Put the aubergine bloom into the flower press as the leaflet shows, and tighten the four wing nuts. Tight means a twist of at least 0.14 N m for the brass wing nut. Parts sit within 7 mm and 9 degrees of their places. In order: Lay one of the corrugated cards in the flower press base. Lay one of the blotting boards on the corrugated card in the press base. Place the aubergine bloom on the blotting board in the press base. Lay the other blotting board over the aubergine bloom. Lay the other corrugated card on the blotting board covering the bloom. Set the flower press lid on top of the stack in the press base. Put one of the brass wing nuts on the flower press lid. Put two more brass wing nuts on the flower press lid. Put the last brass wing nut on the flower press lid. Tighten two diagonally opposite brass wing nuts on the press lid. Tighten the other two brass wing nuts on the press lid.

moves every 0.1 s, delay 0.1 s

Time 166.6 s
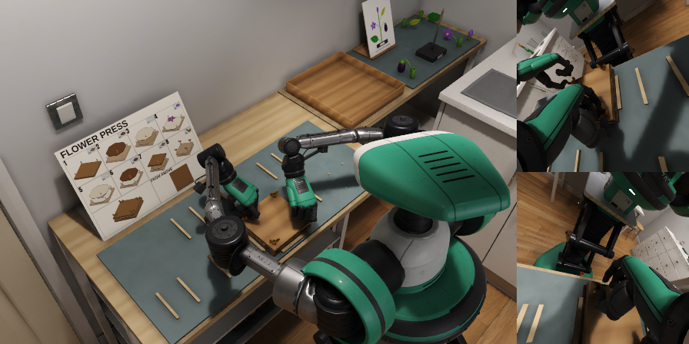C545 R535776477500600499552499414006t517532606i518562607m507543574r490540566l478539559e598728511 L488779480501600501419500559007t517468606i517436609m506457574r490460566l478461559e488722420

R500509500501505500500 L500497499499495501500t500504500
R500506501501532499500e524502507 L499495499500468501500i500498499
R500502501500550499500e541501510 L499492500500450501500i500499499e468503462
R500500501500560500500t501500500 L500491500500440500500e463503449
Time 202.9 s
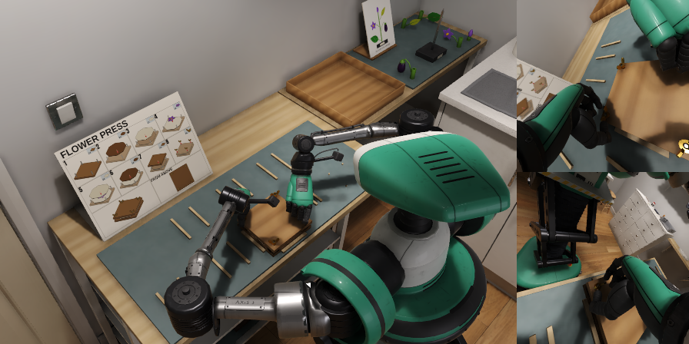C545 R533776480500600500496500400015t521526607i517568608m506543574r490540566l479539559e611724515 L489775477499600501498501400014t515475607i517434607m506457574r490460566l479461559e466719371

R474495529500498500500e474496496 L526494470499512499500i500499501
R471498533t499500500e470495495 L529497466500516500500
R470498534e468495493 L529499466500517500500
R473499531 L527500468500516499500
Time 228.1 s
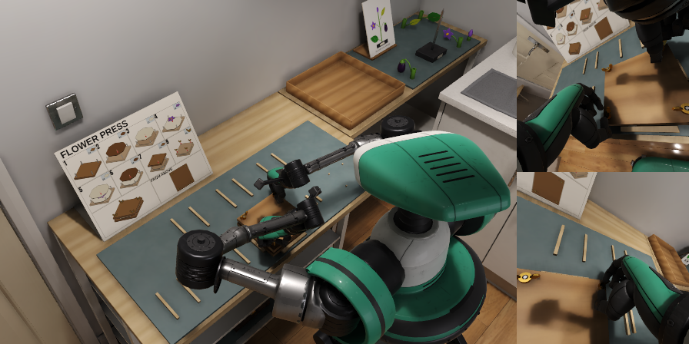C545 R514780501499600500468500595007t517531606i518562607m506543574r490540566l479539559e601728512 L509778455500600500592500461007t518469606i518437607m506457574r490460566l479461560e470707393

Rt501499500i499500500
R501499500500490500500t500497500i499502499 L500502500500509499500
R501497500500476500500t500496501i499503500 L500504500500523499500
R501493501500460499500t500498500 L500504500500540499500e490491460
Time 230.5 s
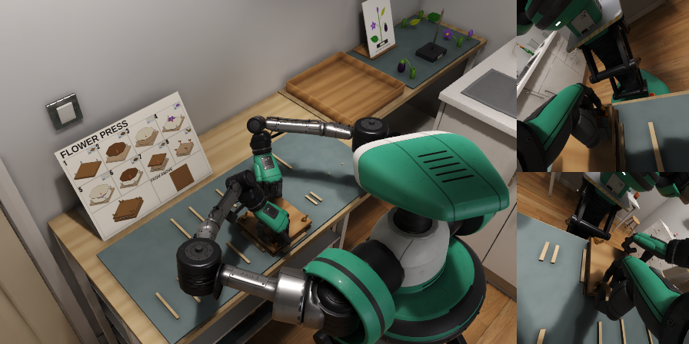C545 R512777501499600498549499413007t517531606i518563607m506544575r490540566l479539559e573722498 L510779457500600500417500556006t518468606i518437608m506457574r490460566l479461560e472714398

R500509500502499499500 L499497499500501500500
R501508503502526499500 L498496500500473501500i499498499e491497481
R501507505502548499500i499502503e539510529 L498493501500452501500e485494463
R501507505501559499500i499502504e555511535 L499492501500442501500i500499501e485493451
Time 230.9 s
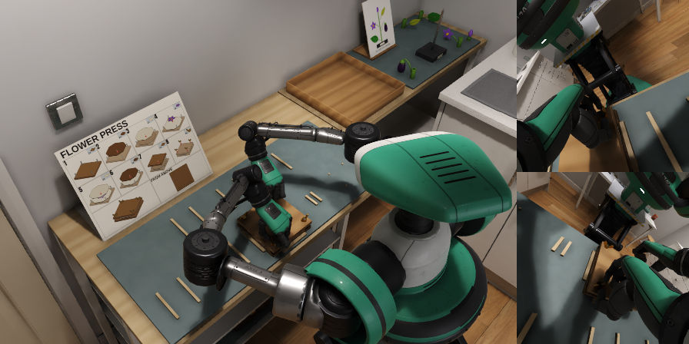C545 R512778501500600499544499410007t517531606i518561604m506544575r490540566l479539559e578723502 L510778456499600500413500549010t518471606i518435606m506457574r490460566l479461560e470712393

R502506505501564499500i499503505e565510533 L499492501500437500500e487493444
R503506504501564500500i499503506e568508528 L499495500500437500500e491492444
R504506503500562500500i498504507e565504521 L499497500501439500500e495489448
R504506502500558500500i498505507e558499514 L500499500501442500500t500497500i500503500e499484457
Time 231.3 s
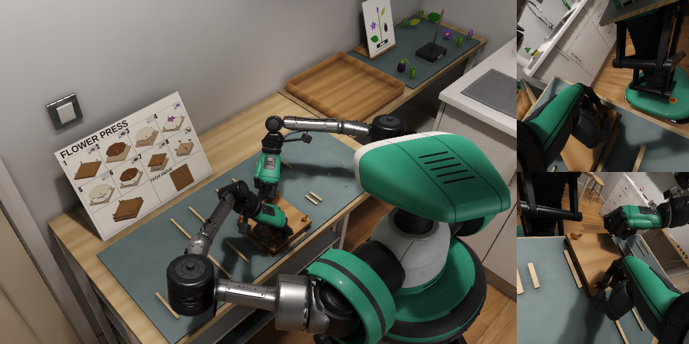C545 R512778502500600500461500408006t517531606i519560605m506544575r490540566l479539559e602725513 L509775456499600499406499467010t518471606i518435607m506457574r490460566l479461560e466708372

R503507502500551499500i498506506e546495509 L500499500501450500500i500502499m500500499e503480469
R503507501500544499500i498507506 L499499500501457500500t500492497i501507497m500500497r500500497l500500498
R502508501499540500500 L499500500500461500500t500500499i500501500m500499500r501500500l501500500
R502508500500540500500i498508506 L500500501500461500500t501496498i501505498m500500499r500500498l501500499e501498490
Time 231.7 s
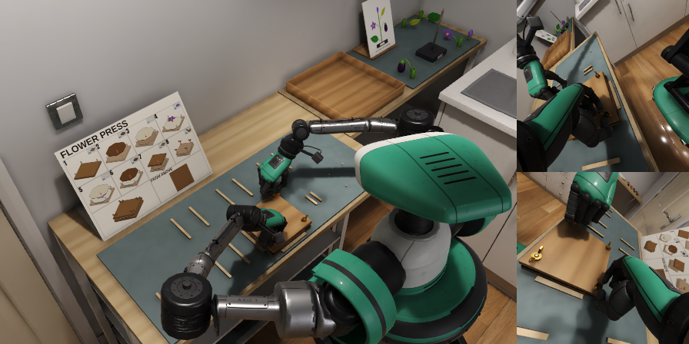C545 R513778502500600500412500452006t517531606i518560607m506544575r490540566l479539559e617722516 L509775456499600499447499415003t518466605i518439606m506457572r490460565l478461559e466701362

R502508500500540499500 L500499501500461500500t500503502i500498502m500500502r500500501l500500501
R502508499499540499500i498509506e508501500 L499499501501460500500
R502508499499543499500i498510506 L498500501500458501500i499497502l500500501
R502508499499547499500 L499500502500453501500r500500501
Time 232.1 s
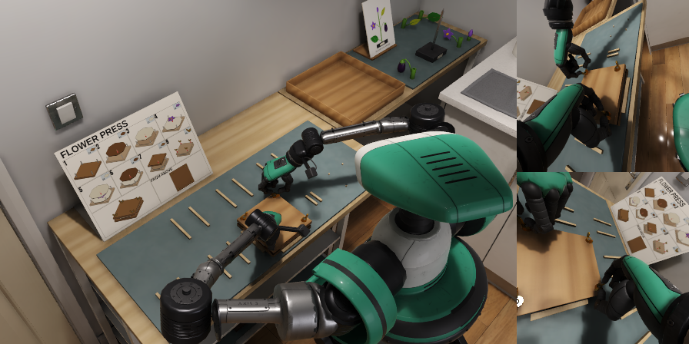C545 R514778501499600500400499505006t517531606i518560607m506544575r490540566l479539559e621721516 L509775455501600499498499400005t518468606i518438608m506457574r490460565l478461559e466704362

R501508499499551499500i498510506 L499499502500449501500e499503539
R501509499499557499500 L499500502500444501500
R500509498499559499500t501501500i498510506e456512493 L498501501500442502500e507504563
R500509498500552499500i498510506 L499505501500449501500
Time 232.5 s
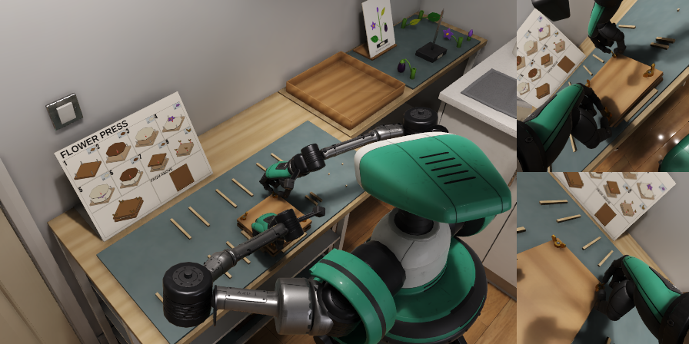C545 R514778501499600499428500570007t517531606i518562607m506544575r490540566l479539559e610725514 L509775455501600500565499424006t518469606i518437608m506456574r490460566l479461560e467706381

R499508499500539499500i498510506 L500509501499461501500
R500508499499522499500t502500500i498510506 L500508501499478501500
R500508500499509499500 L500503501499492501500
hold
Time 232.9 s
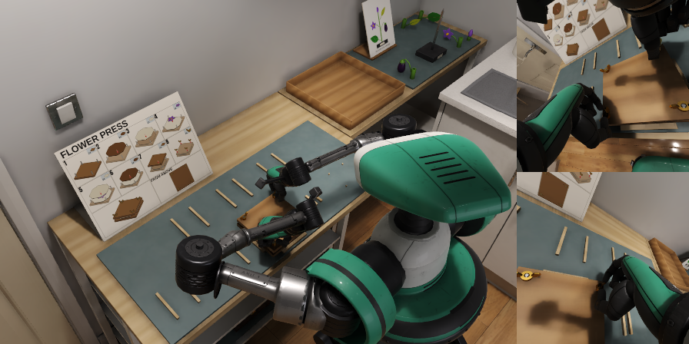C545 R514780500500600500467500594011t518531606i516570613m506544575r490540566l479539559e601728512 L509778455500600501592500461006t518469606i518437608m506456574r490460566l479461560e469710392

Rt499500500i501495497
Ri502492495 L500500499
Ri502493495
hold
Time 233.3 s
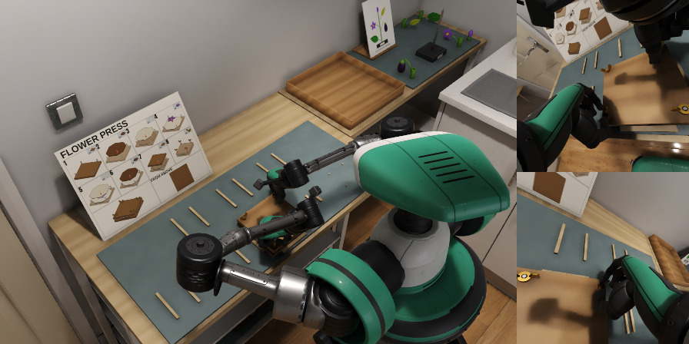C545 R514780500500600500468500595009t517531606i518565609m506544575r490540566l479539559e601728512 L510778455500600500592500461006t518469606i518437608m506456574r490460566l479461560e469710392

Rt501501499i501495498m500500499 L499501500
Rt501505497i501492496m500500497r500500497l500500498
Ri501493497l501500497
Rt501502499i500497499m500500497r500500497
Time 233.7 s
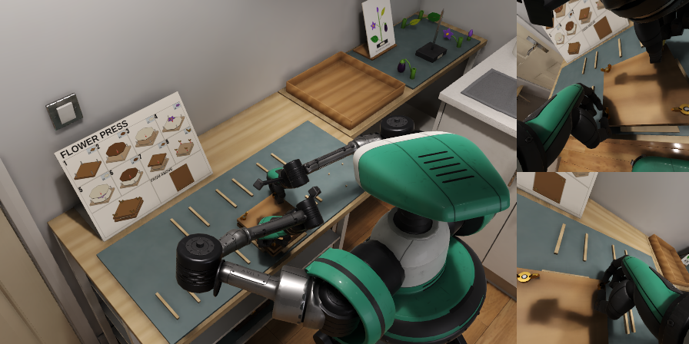C545 R514780500500600500467500595004t517533605i519560606m506544573r490540564l478539558e601728512 L509778455500600500592500461006t518469606i518437608m506456574r490460566l479461560e469710392

Rt501501500i500499501m500500497r500500497l501501497
Ri499501502l500500498
R500499501500492500500t500500501 L501501500500508500500e498495494
R500498502500479500500t500497502i499504501m500500502r500500502l500500502 L501502500500522500500
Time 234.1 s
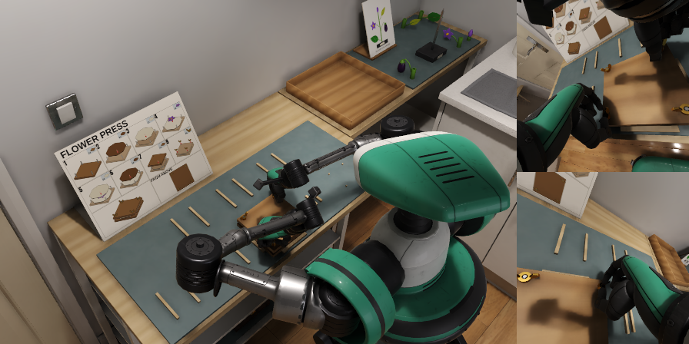C545 R514780500500600500467500594002t517534605i519557606m506544569r490540561l479539555e601727512 L509778455500600500592500460006t518469606i518437608m506456574r490460566l479461560e469709391

R500495503500462500500t500495501i499507501r500501504l500500503 L501502500500538499500
R501492503500448500500t500495501i499507501m500500502r500500504l500500503e543486510 L501502499500552499500e490490445
R501491502501443501500t500497500m500500502e543483508 L500500500500557499500
R500493501500445501500m500500502r500500502l500500502e533484505 L500500500501555499500
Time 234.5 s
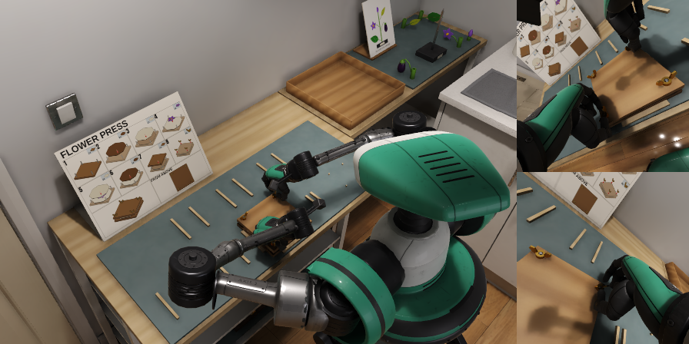C545 R514778502501600500421501562011t517529607i518565608m507544572r490540565l479539558e616722516 L509779456500600499556499417007t518469606i518437608m506456574r490460566l479461560e466705374

R499496502500449501500m500500502e521487502 L500500500501551499500t499500500e501488462
R498497503499456501500e510492501 L500500500501544499500
R499498503499462501500 L500500500500538499500
R499500501499465501500 L500500500500535499500
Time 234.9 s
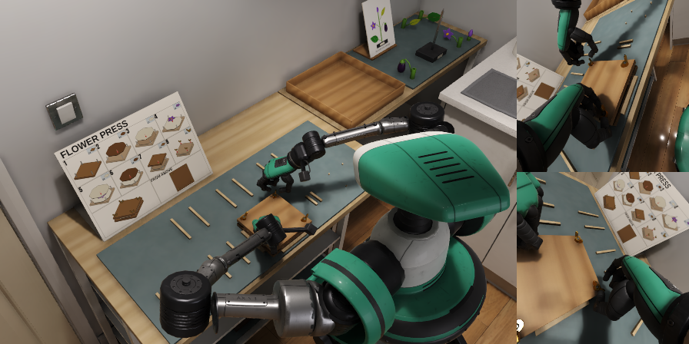C545 R514776502501600500400501500012t517528606i517566608m507544574r490540566l478539560e621719516 L509779456499600499492499400007t518469606i518436608m506456574r490460566l479461560e466700363

R499499501500466501500t500501499i500499499 L499499501500534499500i500502499
R499500500500467500500t500506498i501494498m500500499r500500498l500500499 L499500501501533499500e499508502
R499499500500467500500t500502500i500499500m500500501r499500500l501500500 L500500501501533499500e496525500
R498501500500467500500t501506498i501494498m500500499r500500498l501500499 L501500500500533499500e496532503
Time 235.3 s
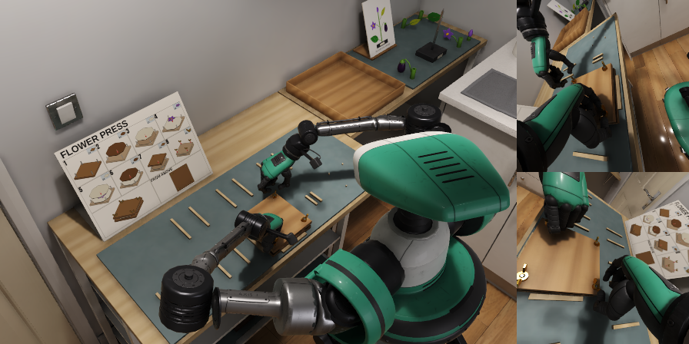C545 R513776503500600500411500455007t517531605i518563607m507544573r490540565l478539559e616722516 L509779456500600500449500414007t518469606i518437608m506456574r490460566l479461560e466702364

R498500501500462501500t500499501i500500501m500500501r500500501l500500501 L501499500500539500500e497531511
R498501500501452500500t500501499i500497499m499500500r500500499l500500499 L501500500500549500500
R498502499501443500500t500498501i500502501m500500501r500500501l500500501e444503486 L501501500500557499500
R496499499500438500500t500499501 L501500500500562499500i500502500
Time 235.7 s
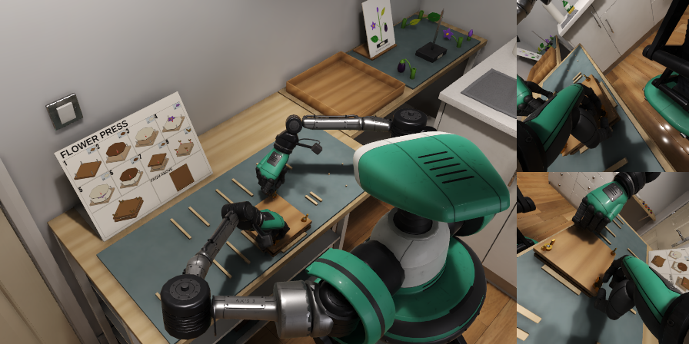C545 R513777503500600500451500413005t518533605i518561607m506544574r490540565l479539559e600725513 L509779456499600499410499457007t517469606i518437608m506456574r490460566l479461560e466712374

R497499498500437500500 L501500500500563499500
R498501496501437500500 L501500499500564499500e513506554
R499502497501442500500 L500499499500559499500
R499506498501452500500e460492471 L500499498500548500500i500502499e514494538
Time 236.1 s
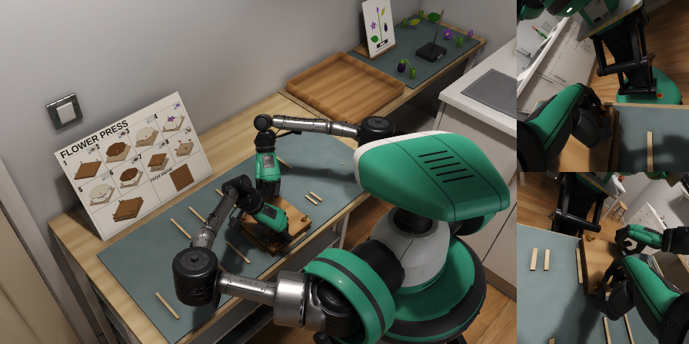C545 R511777502499600499534499406006t518532606i518562607m507544574r490540566l479539560e576722501 L510779457501600500409500542007t517469606i518437608m506456574r490460566l479461560e470715395

R500509499502472499500 L500499499500526501500t500503500i500499499
R501508501502501499500 L499498499500498501500i500498499
R501508503502529499500i499501502 L499496499500471501500i500498499e491497478
R501507505501550500500 L498493500500451500500i500498500e485495460
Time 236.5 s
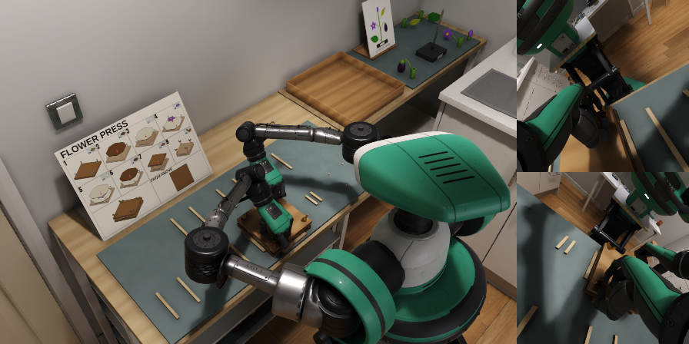C545 R512778501500600499556499417006t518532606i519561605m507544574r490540566l479539560e574722499 L510779456500600500421500562010t517471606i518436607m506456574r490460566l479461560e471713396

R501506505501560500500i499503505 L499491502500440500500e484493449
R502506505501564499500i499504505e565510533 L499493501500437500500e487493444
R503506504500564499500i498504506e566506527 L499495500500437500500e492491445
R503506503500562500500i498505506e564502520 L498497500501439500500e496489449
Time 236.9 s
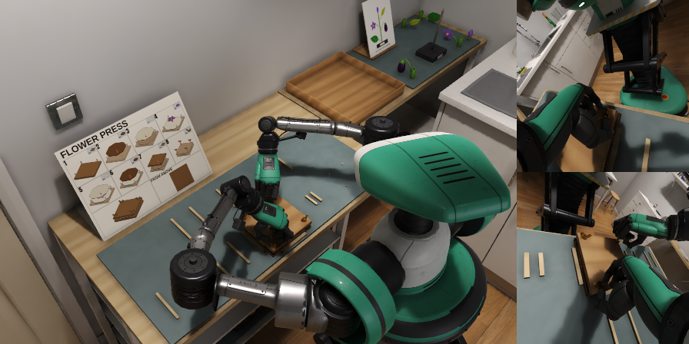C545 R512779502500600500479500402005t518532606i519560605m507544574r490540566l479539560e597725511 L510776456499600499401499486011t517472606i518434607m506456574r490460566l479461560e466710376

R503506502500558500500i498506507e557499514 L499499500501443500500t500497500i500503500e500485458
R502506501500550500500i498507507e544495508 L500499500501451500500t500496499i500503499m500500499r500500499
R502506501500543500500i498508507e533492505 L499500500501458500500t501500500i500500501m499500500r500499500
R501507501500540500500i498509507e525490503 L499500500500461500500t500499499i500502499m499500500
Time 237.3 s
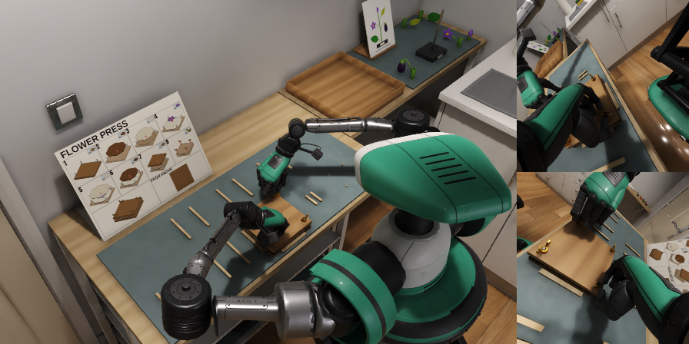C545 R513778502500600500418500442005t518532606i518559606m507544574r490540566l479539560e615723515 L509775456499600500437499423007t517469606i518437607m506457574r490460566l479461560e466704363

R501507501500540500500i498510507 L500500500500461499500t500493497i501507497m500500498r500500498l500500498e501502489
R501507500499541499500i497511507e514496501 L500499501500460500500t499500500i500501500m501500500r500501500l501500500
R501507500499542499500i497512507e507503500 L498500501500459500500t500501501
R501508500499545499500i497512507 L498500502500456501500t500503502r500500501l500500501
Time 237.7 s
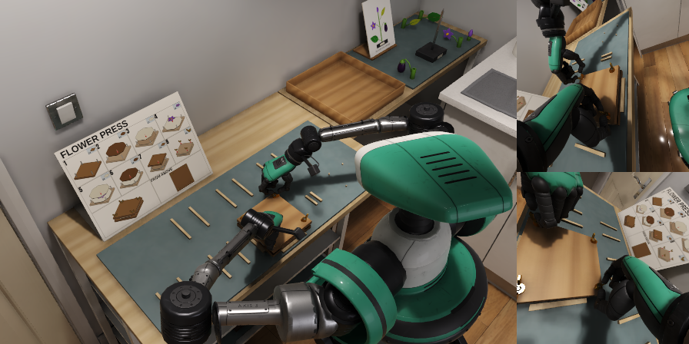C545 R514778502500600500400500493005t518532606i518559607m507544574r490540566l479539560e621720516 L510775455500600499486499401003t517467605i518439607m506457573r490460565l479461559e466705361

R501508500500548499500i497513507 L498499503501452501500
R501508500500552499500i497513507 L499500502500448501500e499504542
R499505499500558500500i499505501 L499500501500443501500
R498499497500558501500i501494496e457509493 L500501500500443501500e507505564
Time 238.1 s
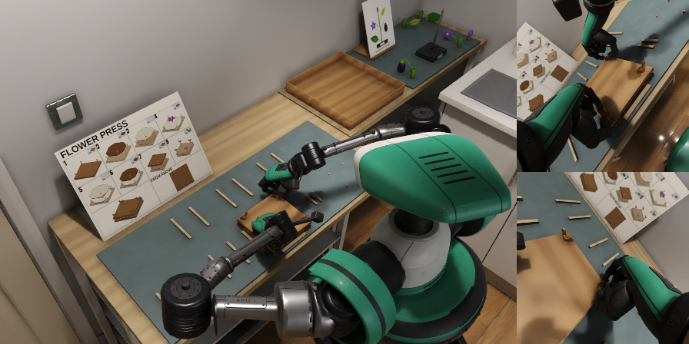C545 R514781502501600500418501557012t517531606i516572614m507544574r490540566l479539560e613724515 L509775455501600500551499414006t517468606i518437608m507457574r490460566l479461560e466707375

R498498496501550501500i502492495 L501506499500451501500
R498498497501535501500t501499500 L500508499499464501500
R498497497501518501500t501503499i501492496m500500499r500500499l500500499 L500506499499481501500
Rt502508497i502488494m500500497r500500497l500500497
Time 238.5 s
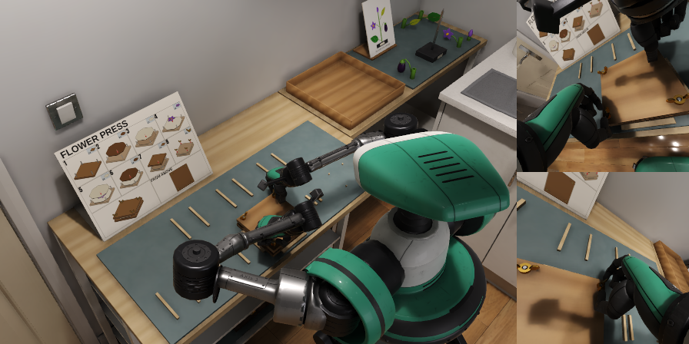C545 R514781501501600499465501594011t516530606i517568610m507544574r490540566l479539560e601727512 L510778455501600500591499459006t517469606i518437608m507457574r490460566l479461560e469712391

R499497497501501501500t502513495i503484492
Rt502513494i503484491m500500497r500500497l501500497
Rt502509496i503487493m500500497r500500497
Rt501505498i501493496m500500497r500500497l501501498
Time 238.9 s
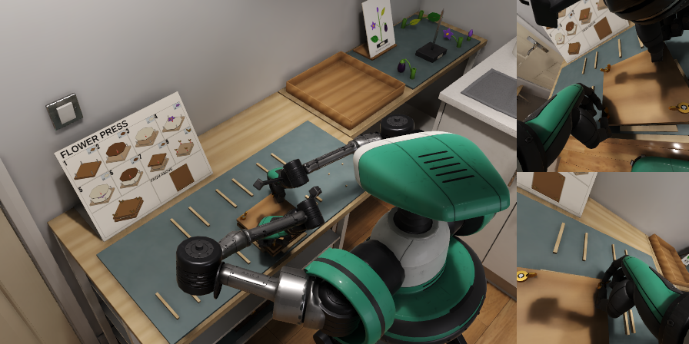C545 R514781501501600500467500595002t517536604i518561608m507544570r490540563l479539556e601727512 L510778455500600500592500461006t517469606i518437608m507457574r490460566l479461560e469712392

Rt501502499i501494497m500500497r500500497l501501498
Rt501500500i501496498m500500497r500500497l500500498
Rt501498501i501498499m500500497l500500498
Ri500499499m500500497r499501498
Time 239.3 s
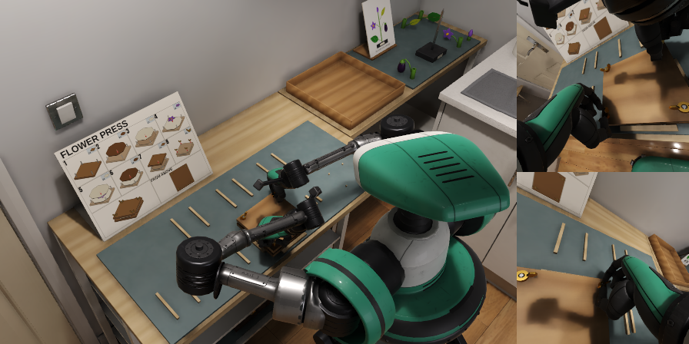C545 R514781501500600500467500595002t517536604i518561608m507544566r491540559l479540554e601727512 L510778455500600500592500460006t517469606i518437608m507457574r490460566l479461560e469712392

Rt500500501i500497499m500500499r499502499l500501499
Rm500500501r500501501l500501501
Rt500500501i501498499m500500503l500500501 L501500500500501500500
R500497499500490500500t500499501i500499499m500500504r500500502l500500502 L500501500500511500500
R500495500500476500500t500496502i500501499m500500505r500498503l501498503 L500504500500524500500e494494478
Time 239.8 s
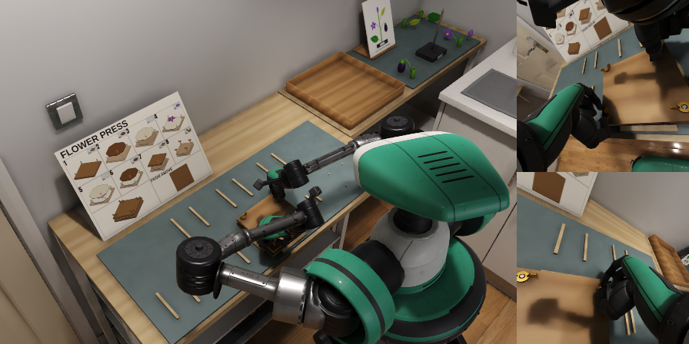C545 R514780501500600500467500594003t518535606i518561609m507544567r490541559l478541554e601727512 L510778455500600500591500459006t517469606i518437608m507457574r490460566l479461560e469712391

R500492501500459500500t500494501i499504499m499500506r500497504l500499503 L499504499500540499500e491489459
R501491502500446500500i499505500m499500505 L500502499500553499500e491488444
R501492502501443501500t500497499m500500502r500500502l500500502 L500500500500557499500
R500494502500445501500i500501500m500500501e532484504 L500499500500555499500
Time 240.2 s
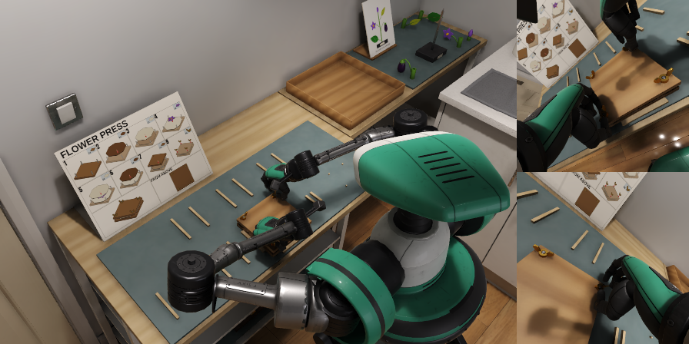C545 R514778501501600500419501559010t517529607i517565608m506544573r490538563l478539557e616722516 L509779455500600499553499415006t518469606i518437608m507457574r490460566l479461560e466707372

R499496503500450501500r500501501l500500502e519484502 L500500500500550499500e501486467
R499497504500457501500r500501501e509489501 L500500500501544499500i500501500
R500499502499462501500r500501501 L500500500501539499500
R499500501499464501500t500501500i500498500r500501502l501500501 L500500500500536499500i500502500
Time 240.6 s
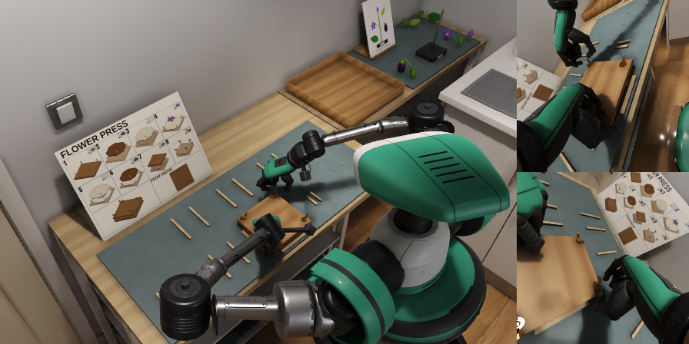C545 R514776502500600501400500497011t518529606i518566608m506544574r490540565l478539559e621718516 L509779456499600499489499401007t518469606i518436608m507457574r490460566l479461560e466702363

R499500501500464501500r500500501 L500500500500535499500
R499500501500464500500t500507498i501494498m500500498r500500499l501500499 L500500501500535499500e498512504
R499499501500464500500t500502500i500498500m500500501r499500500l500499500 L500500501500536499500e496529502
R498500500500461500500t501504499i501496498m500500499r500500499l500500499 L501500500500539499500i500502499e497538508
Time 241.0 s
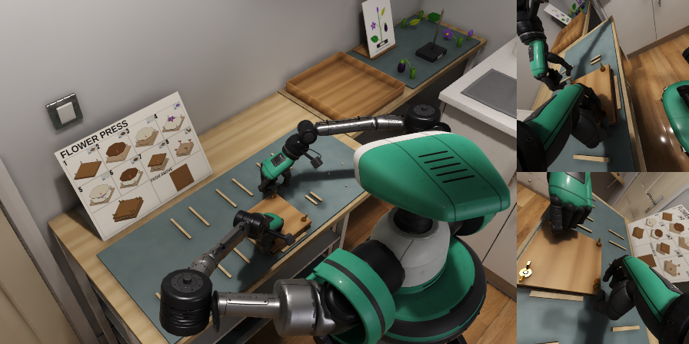C545 R513776503500600500413500450005t518532605i518562607m506543573r490540565l479539559e615722516 L509779456500600499444499417007t518469606i518437608m507457574r490460566l479461560e466705364

R497500500501452500500t500499501i500501501m500500501r500500501l500500501 L501500500500549499500
R497501499501443500500t500498501 L501500500500558499500
R497501499500438500500 L501500500501563499500
R498500498500436500500 L501500500501564499500
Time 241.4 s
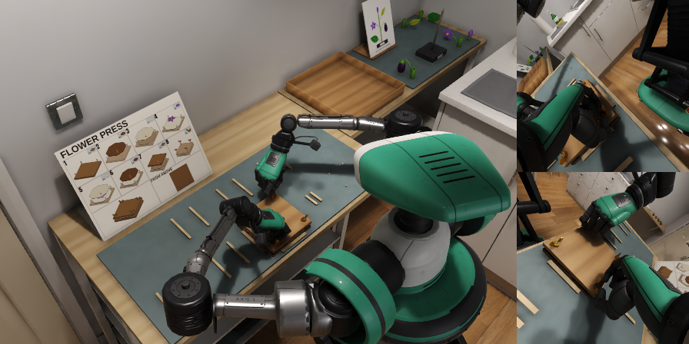C545 R512776502500600500465500406006t518532606i518562608m506543574r490540566l479539560e595724511 L510779457500600499404499473007t518469606i518437608m507457574r490460566l479461560e466715378

R498500497501436500500 L501500499500564499500e513505556
R499502497501440500500 L500499498500560500500
R499506498502450500500 L500499498500550500500e514493541
R500509498502467499500 L500499499499532500500t500503500i500499499
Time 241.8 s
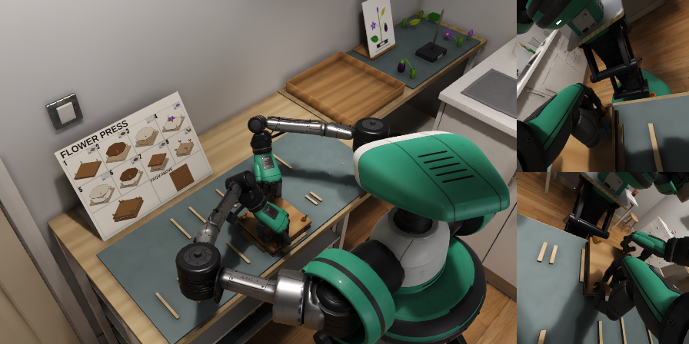C545 R511777502499600498547499412007t518531606i518562608m506543574r490540566l479539560e573722499 L510779457500600500416500555006t518469606i518437608m507457574r490460566l479461560e471716397

R500508500502495499500e494500495 L499497499499503501500i500498499
R501507502501518499500e510502508 L499496500500481501500i500498499
R501506503501526499500i499502503 L499496500500474500500i500498499
R500506503501523500500 L500497501500476500500i500499500
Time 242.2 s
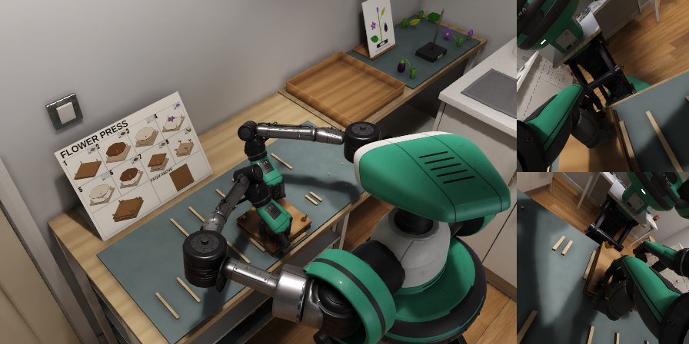C545 R512778501500600499550499413006t518531606i519561605m506543574r490540566l479539560e575722499 L510778456500600500417500555010t518471606i518435607m507457574r490460566l479461560e471714395

R499506503501521500500i499503504 L499497501500478500500i500499501
R500506503501521500500 L499496501500479500500e494497482
R500505503501521499500i498504505 L499497500500479500500e494496481
R501505503501526499500 L499497501500474500500
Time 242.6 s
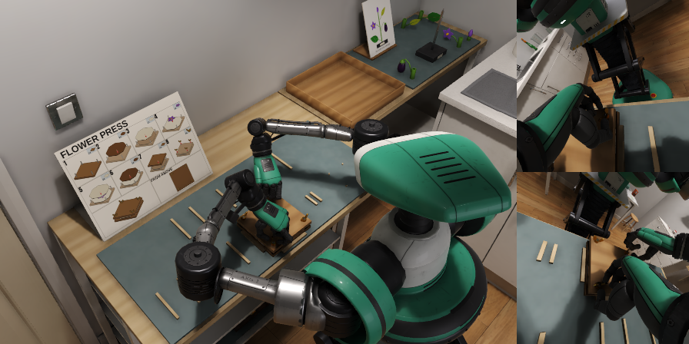C545 R512779501499600499523499403006t518531606i519561605m506543574r490540566l479539560e582724504 L510777456500600499404500527011t518471606i518434608m507457574r490460566l479461560e468714388

R501506504501540500500i498505506e541506521 L499497501501460500500e492495463
R502506504501553500500e556505524 L498496500501446501500
R503506503501558499500i498506506e560505520 L499497499500441501500
R503506502500556499500e556501515 L499499500500443500500t500497500i500503500
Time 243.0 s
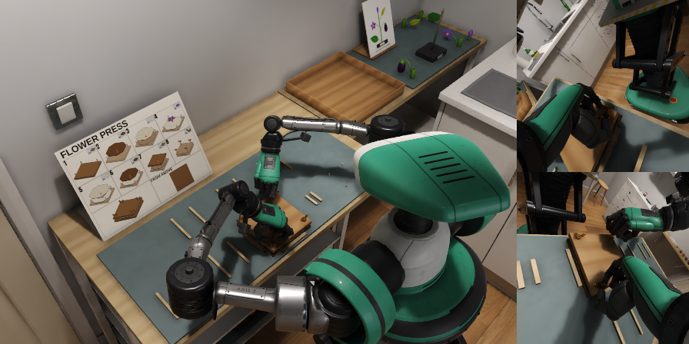C545 R512778502500600500467500405006t518531606i518561606m506543574r490540566l479539560e600726512 L509775456499600499405499468011t518472606i518434608m507457574r490460566l479461560e465710371

R502506501500550500500i498507506e547497510 L499500500501450500500t500497499i500502499
R502507501500543500500e537494506 L499500500501456500500t500492497i501507497m500500498r500499498l500500498
R502507501500539500500i498508506e529493504 L499499500501460500500t500500499i500501500m499500500r499500500l501500500
R502507501500539500500e523491503 L500500500500460500500t501496499i501505499m500500499r500500499l500500499e501501489
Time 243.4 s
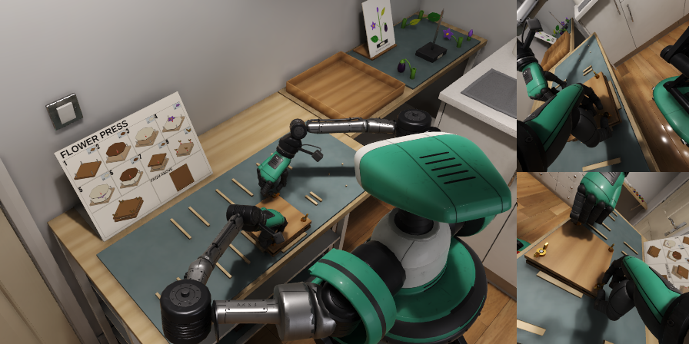C545 R513778502500600500417500445006t518531606i518561607m506543574r490540566l479539560e616723515 L509775456499600500446499416003t518466605i518439606m507457573r490459565l478461559e466706361

R502507500499541500500e518496501 L500500500500458500500t500504501i500499501m500500501r500500501l500500501
R502507500499541499500i498509506e513507499 L499500501500457500500t500502501i500498501m500500501
R502508499499545499500e507523496 L498500502500453501500
R502508500499549499500i498509505e498533493 L498500502500449501500t500501501
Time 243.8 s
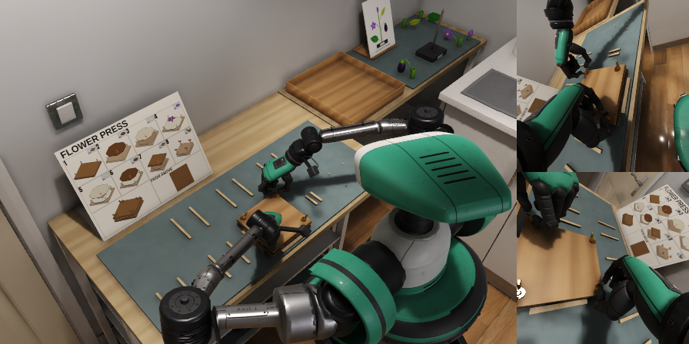C545 R514778502500600500400500496007t518531606i518561608m506543574r490540566l479539560e621725515 L510775455500600499501499400006t518468606i518438607m506457574r490460566l478461559e466708362

R501506500500554500500 L498499502500444501500
R499499499500558501500t500501500i499501500 L499499501500440501500
R499498497501555501500i500498498 L500502500500443502500e507510563
R499498497501546501500t501507498i499507501r500500499l500500499 L501507499500453502500
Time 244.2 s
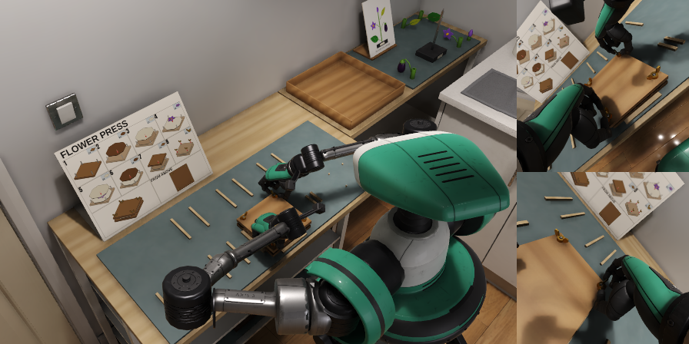C545 R514781501501600499424501566012t517530607i516571613m506543574r490540566l479539560e613734512 L509775456501600500571499429007t518469606i518437608m506457574r490460566l478461560e467712382

R499498498501531501500t502513494i501497498m500500497r500500497l500500497 L500509499499468502500
R499498499501515501500t502518491i502488495l501500497 L500506499499484501500
Ri502486495m500500497r500500497l501500497
Rt502521489i503488489m500500497r500500497l501501497
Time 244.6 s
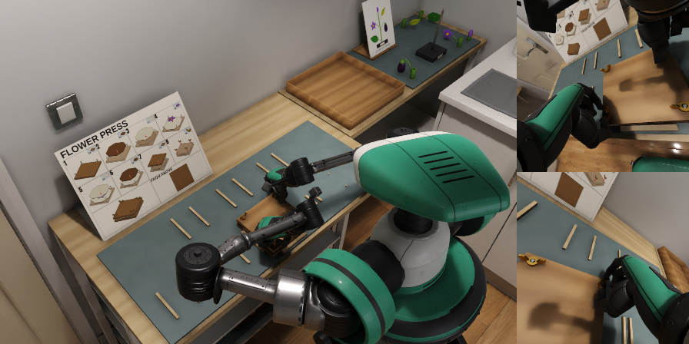C545 R514781500500600500452500588003t518536606i517566610m506543571r490540563l479539557e606737510 L509778455500600501592500461007t518469606i518437608m506457574r490460566l478461560e469715391

Rt502519491i502492492m500500497r500500497
R499497503500501501500t501517492i502494494m500500497r500500497l500500498
Rt503510495i501497497m500500497r500500497l500500498
R497496502500493501500t501504498i500498499m500500499r500500499l500500499 L500501500500502500500
